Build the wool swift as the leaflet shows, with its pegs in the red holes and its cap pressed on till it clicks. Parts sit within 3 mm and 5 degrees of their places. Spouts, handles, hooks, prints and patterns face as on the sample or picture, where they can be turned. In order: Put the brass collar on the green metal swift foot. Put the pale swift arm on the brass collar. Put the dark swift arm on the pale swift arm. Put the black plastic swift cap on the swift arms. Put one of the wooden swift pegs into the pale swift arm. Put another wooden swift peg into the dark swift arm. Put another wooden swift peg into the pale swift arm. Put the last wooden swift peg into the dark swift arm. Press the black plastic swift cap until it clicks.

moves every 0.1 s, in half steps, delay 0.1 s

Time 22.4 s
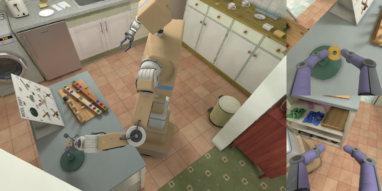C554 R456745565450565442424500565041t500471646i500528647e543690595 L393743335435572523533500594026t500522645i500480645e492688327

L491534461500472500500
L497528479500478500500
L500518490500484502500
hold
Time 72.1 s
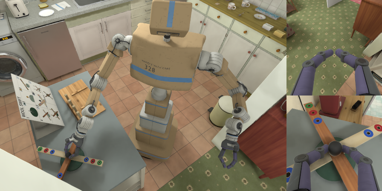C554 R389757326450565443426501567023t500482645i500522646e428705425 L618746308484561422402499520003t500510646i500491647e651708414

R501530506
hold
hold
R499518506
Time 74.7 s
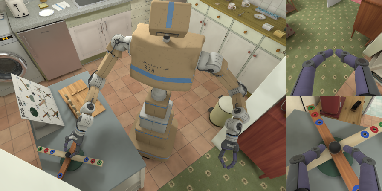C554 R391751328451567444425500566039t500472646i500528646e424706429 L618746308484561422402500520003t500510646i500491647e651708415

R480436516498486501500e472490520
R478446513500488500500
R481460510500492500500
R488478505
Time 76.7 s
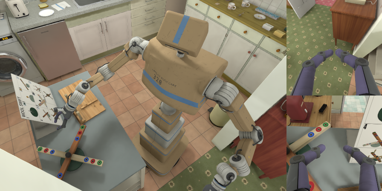C554 R368736366436566460446500584039t500472646i500528646e438704448 L572746253455561435417500556003t500510646i500491647e644708339

R501498504 B523531438
B520527446
B515522458
B510515471
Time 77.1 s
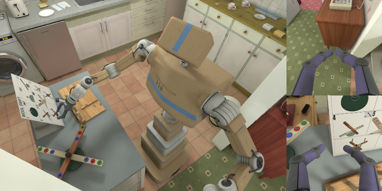C554 R364737386429566473465500594039t500472646i500528646e448705452 L540746234443561445431500572003t500510646i500491647e630708306

B506509483
hold
hold
hold
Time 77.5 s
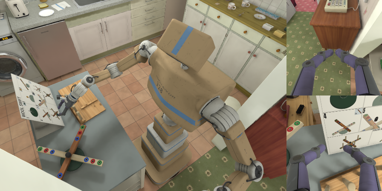C554 R364736391428566476469500595039t500472646i500528646e452705453 L534746232441561448434500575003t500510646i500491647e625708296

hold
hold
R513496513499496504500t500504500i500495500 L485498511500504500500
R527494531496494507500 L468498523500506498500
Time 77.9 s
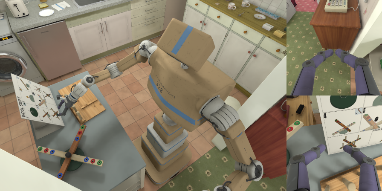C554 R364736391428565476468500595039t500472646i500528646e452704453 L533746232440561448434500575003t500510646i500491647e625708296

R539496553496490509500 L447496539500510498500
R545498570495488511500t500506498i500490497e548534582 L430498551500516498500
R542504588495486511500t500499500i500499500e555524594 L420500559503518497500
R536510597496486509500t500507499i500489497e552504601 L417502562503518497500
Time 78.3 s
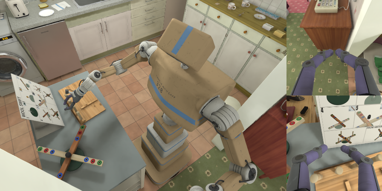C554 R372736402426559469461500592025t500478645i500520645e459710467 L521747240437562454441500581003t500510646i500491647e619710294

R523518602497486505500t500498502i500504502e542486599 L414504566502518499500
R509526599498486501500 L420506567500520498500
R492532599500488500500i500506502 L419506569500520500500
R478536591503490497500t500499500 L421508571500520500500
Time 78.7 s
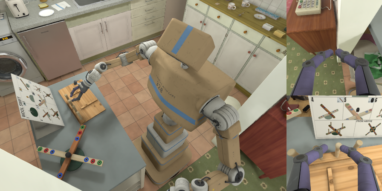C554 R376741423428556460452500588028t500477646i500521647e469709487 L503748254433564463453501588003t500510646i500491647e606715293

R467538576503490495500 L424510574500520500500
R464536553504492493500 L427510573500520502500e448516512
R468528531503494495500 L429512573501522502500
R474516512503496497500 L433512574501524502500
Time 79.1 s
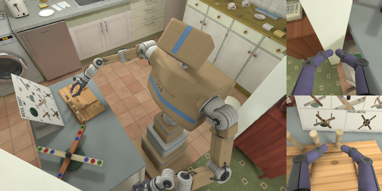C554 R369750437433560456446501584029t500477646i500522647e467704492 L485751271428564474466501594003t500510646i500491647e594720296

R489506502503498497500 L435512575499524504500
L434514577499524506500
L436516579501526506500
L438518578501528504500e447500514
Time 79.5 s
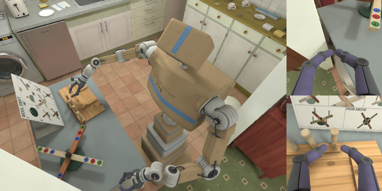C554 R366752438435562456445500583029t500477646i500522647e464703489 L472754285423562485481500598003t500510646i500491647e583723301

L436520577501528506500e444496511
R502496499 L438520576501530506500
L443520573501530506500
L447520565501528506500
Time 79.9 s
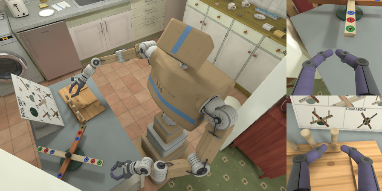C554 R366752438435562456445500583029t500477646i500522647e464703489 L457758303420559502502500600003t500510646i500491647e571722304

L461518544501522506500
L473514528501516504500
L489506512501508502500
hold
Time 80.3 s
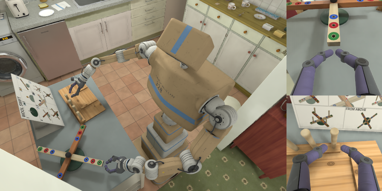C554 R366752438435562456445500583029t500477646i500522647e464703489 L447763314419556516520500598003t500510646i500491647e562720307

hold
hold
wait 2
R505496497 L500498498
hold
